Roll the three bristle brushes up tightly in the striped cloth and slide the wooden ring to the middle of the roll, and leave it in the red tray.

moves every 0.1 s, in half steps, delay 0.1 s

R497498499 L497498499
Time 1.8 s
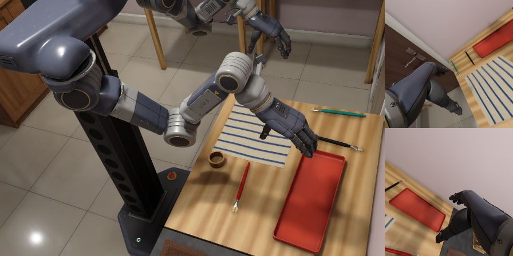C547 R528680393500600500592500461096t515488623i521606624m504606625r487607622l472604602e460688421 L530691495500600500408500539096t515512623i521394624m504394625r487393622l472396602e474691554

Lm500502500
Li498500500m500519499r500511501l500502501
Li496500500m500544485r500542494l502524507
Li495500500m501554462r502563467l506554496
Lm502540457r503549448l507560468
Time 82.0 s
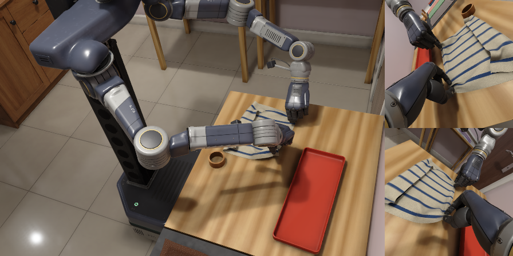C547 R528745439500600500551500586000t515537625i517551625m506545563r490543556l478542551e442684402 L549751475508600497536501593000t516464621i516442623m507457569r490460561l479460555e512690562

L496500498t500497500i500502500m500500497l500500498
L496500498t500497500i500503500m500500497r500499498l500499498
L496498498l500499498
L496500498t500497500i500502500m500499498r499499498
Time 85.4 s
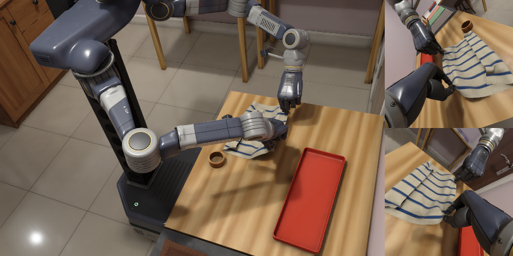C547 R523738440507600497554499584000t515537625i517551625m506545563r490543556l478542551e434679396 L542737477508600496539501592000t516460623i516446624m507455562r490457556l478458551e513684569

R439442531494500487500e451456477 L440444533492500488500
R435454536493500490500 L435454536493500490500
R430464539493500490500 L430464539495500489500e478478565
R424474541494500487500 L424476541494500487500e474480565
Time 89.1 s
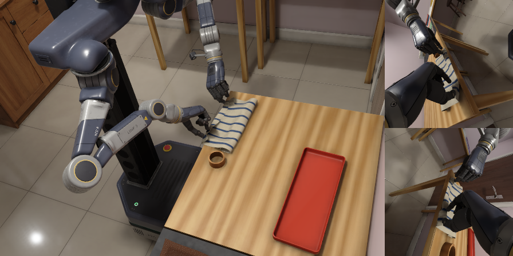C547 R469745467541588478554496584010t515529624i515565625m506543574r490541566l478540559e392692391 L490745507541588478540504591011t515471624i515435625m506456574r490459565l478461559e481692618

R500458454512500521500 L534460518509500521500
R504458442507500514500e494346499 L537460512508494526500
R506460433502500506500e471376514 L532460505506490530500
R503470421492502491500e444418521 L515468490498484533500
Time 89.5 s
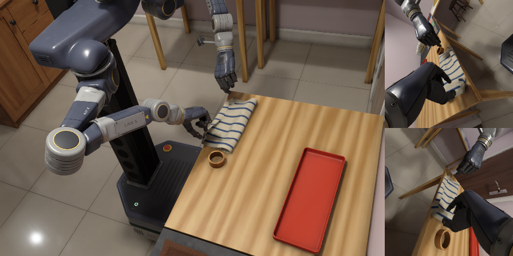C547 R469736456530594483554498584010t515529624i515565625m506544574r490540566l479539560e394662388 L497737510526595484537505593011t515471624i515435625m506456574r490459566l478461559e488673617

R501484408479502473500e411478521 L492484467487476535500
R499496402472502461500e393522523 L479498451482468534500
R499498402471502457500e396538531 L477504448479466533500
R499498416474500465500e412540530 L476504449478466532500
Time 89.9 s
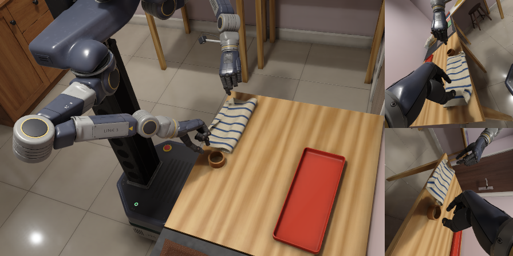C547 R471732435549581469555499584010t515529624i515565625m506544574r490540566l479539560e376654392 L495734502505597478516521597011t515471624i515435625m506456574r490459566l478461559e491676615

R500498440481500475500e441532523 L479504451478464532500
R501500466487500484500e466524513 L478504452479466533500
R500500486e487514506 L475504452479466533500
R499500498499500498500e498504501 L475504452481466532500
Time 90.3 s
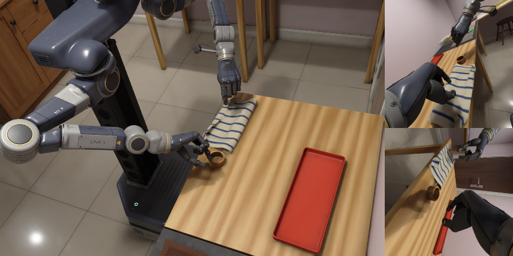C547 R472732423562567459555500584010t515529624i515565625m506544574r490540566l479539560e363660398 L490735491489592462484536592011t515471624i515435625m506456574r490459566l478461559e492685611

L475502452478464532500
L475504452478464532500
L475504452481466532500
L477506451481466532500
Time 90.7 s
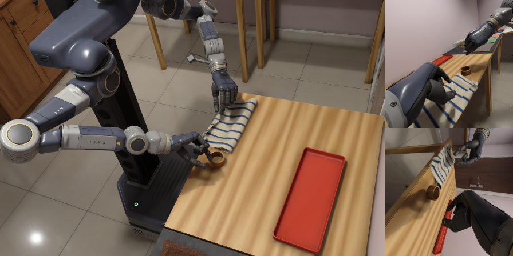C547 R472732423562567459555500584010t515529624i515565625m506544574r490540566l479539560e362660398 L484736479480580444452542577011t515471624i515435625m506456574r490459566l478461559e476715606

L476506449481466532500
L474502450480466531500
L476502453481468529500e422540449
L479502461483472526500e456522462
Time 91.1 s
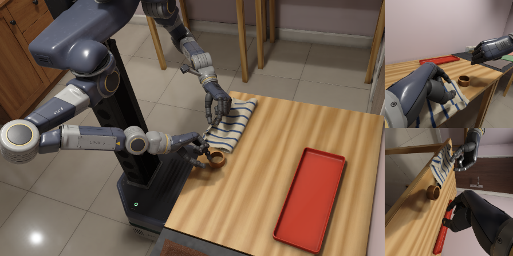C547 R472732423562567460555500584010t515529624i515565625m506544574r490540566l479539560e362660398 L479736467479565427425536555011t515471624i515435625m506456574r490459566l478461559e451735592

L484502472488480518500e476512475
L492500484492488510500e488506486
L495500496496496505500
hold
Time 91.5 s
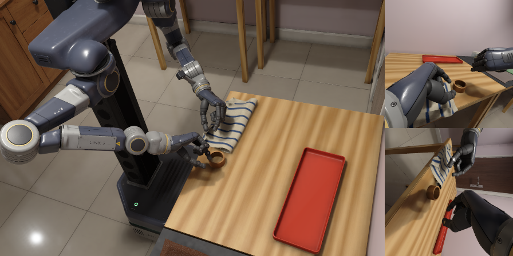C547 R472732423562567460555500584010t515529624i515565625m506544574r490540566l479539560e362661398 L477736461481557420415531542011t515471624i515435625m506456574r490459566l478461559e445738586

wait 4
R499498503
hold
hold
R499498503 Lt504498500i499496501m500500501
Lt527485497i499477501m499498517r500501507l501500501
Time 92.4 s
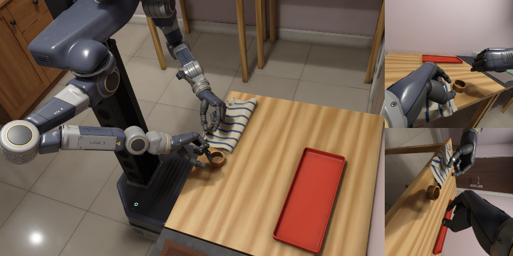C547 R472732423562567459555500584010t515529624i515565625m506544574r490540566l479539560e362661398 L477736461481557420415530542011t516471624i515435625m506456574r490459566l478461559e445738586

Lt546467485i500450492m498473545r498494532l500500516
Lt544452469i510435476m496421544r494453553l493478540
Lt519445458i511449473m499402513r488405529l480436536
Lt495455463m501421480r493411501l481420506
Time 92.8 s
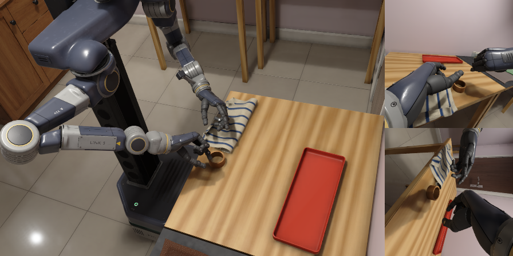C547 R472732423562567460555500584010t515529624i515565625m506544574r490540566l479539560e362661398 L477736461481557420415530542028t568431603i520374612m503403628r483434615l476451592e445738586

Lt488476480i504490491r500445478l486445488
Lt489491494i502496496r503482486l498477485
Lt494497499r502493492l501493493
Rt500499501i500502501m500500501 Li501499498l502496495
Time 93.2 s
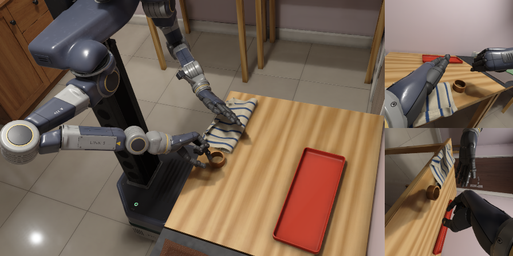C547 R472732423562567460555500584010t515529624i515565625m506544574r490540566l479539560e362661398 L477736461481557420415530542031t558397574i527357597m505347603r482357600l459380589e445738586

Rt500490502i500512502m499501511 Lt498499500i500499498m500500499r500498498l501497497
Rt500476502i501525502m498513533 Li500500499l500498497
Rt500466499i504530499m498542546 Ll499498497
Rt500469497i507527497m500554537 Li500500501
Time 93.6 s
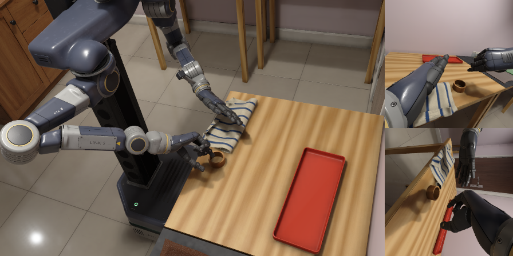C547 R472732423562567460555500584039t515513627i516584628m505549600r490540566l479539560e362661398 L477736461481557420415530542029t555396574i527356596m505347602r482355597l461379587e445738586

Rm502547515
Ri504508498m502526502
hold
Ri501501500
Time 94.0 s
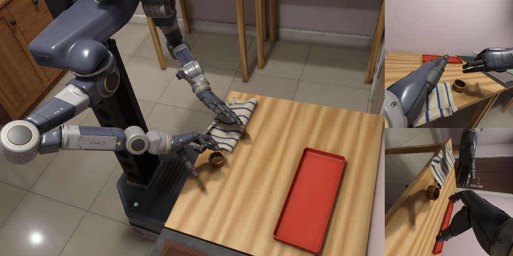C547 R472732423562567460555500584096t515488623i523605624m506605626r490540566l479539560e362661398 L477736461481557420415530542030t555396574i527356597m505347602r482355597l460379588e445738586

hold
hold
L494506516501508502500
L489512534503516501500e550472553
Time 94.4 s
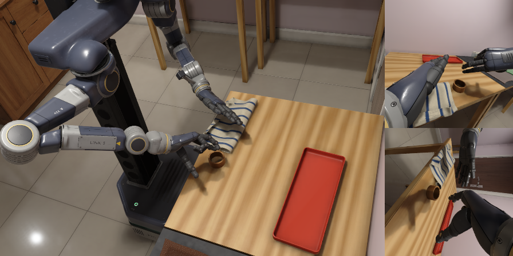C547 R472732423562567460555500584096t515488623i523605625m506606626r490540566l479539560e362661398 L476737462480557420415530543029t555396574i527356597m505347602r482355597l460379588e445738586

L485518553503526501500
L480522567504534502500
L480524574505536504500
L478524572504536502500
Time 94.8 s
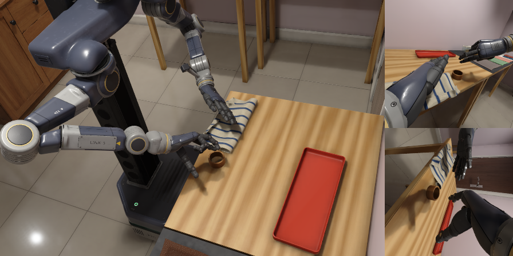C547 R472732423562567460555500584096t515488623i523605625m506606626r490540566l479539560e362661398 L472741474463559428425527561029t555396574i527356597m505347602r482355597l460379588e461726602

L482522563504532502500
L486520550504526502500
L489518534502518503500
L491518518501510502500
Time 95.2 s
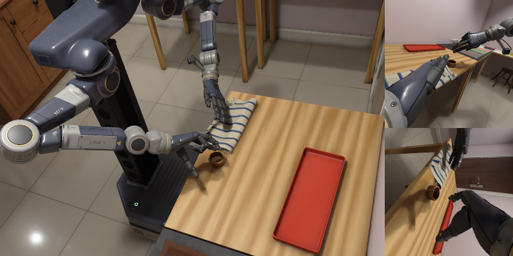C547 R472732423562567459555500584096t515488623i523605625m506606626r490540566l479539560e362661398 L468746486448560439440524576029t555396574i527356597m505347602r482355597l460379588e485700611

L492518510
L494520506
L495520503
L496516501
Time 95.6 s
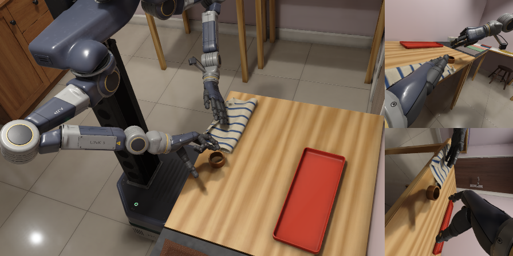C547 R472732423562567459555500584096t515488623i523605625m506606626r490540566l479539560e362661398 L467750488445560441442524578029t555396574i527356597m505347602r482355597l460379588e488697610

L498510501
L497504502
L489502505l499497496
L481500508
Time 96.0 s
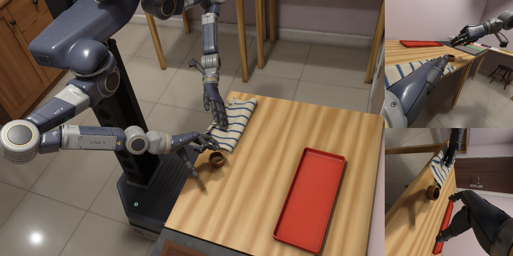C547 R472732423562567459555500584096t515488623i523605625m506606626r490540566l479539560e362661398 L466752488446560441442524578029t555396574i527356597m505347602r482355597l461378587e487698609

L478500510l498497496
L477500513
L477500513l499498496
L479496509
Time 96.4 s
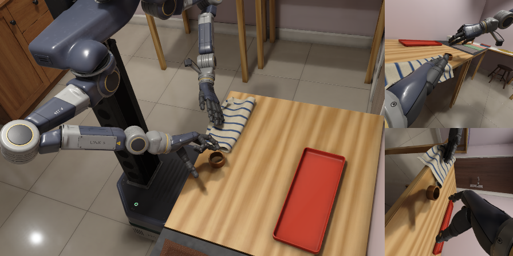C547 R472732423562567459555500584096t515488623i523605625m506606626r490540566l479539560e362661398 L462752491446560441442524578029t555396574i527356597m505347602r482355597l459375583e484700612

L484490508l500500499
L489480505l500500499
L497472502
L504468495500498500500l500499499
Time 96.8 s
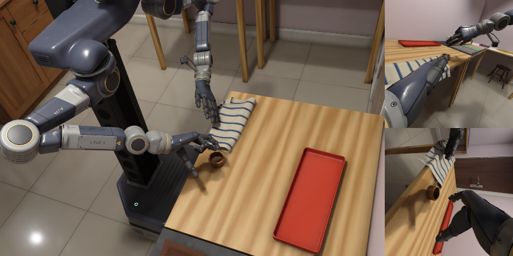C547 R472732423562567459555500584096t515488623i523605625m506606626r490540566l479539560e362661398 L459749492446560441442524578029t555396574i527356597m505347602r482355597l460377586e481700614

L511468481497492499500
L518474466496484498500
L527478451493476497500l500499498
L530478441491470497500
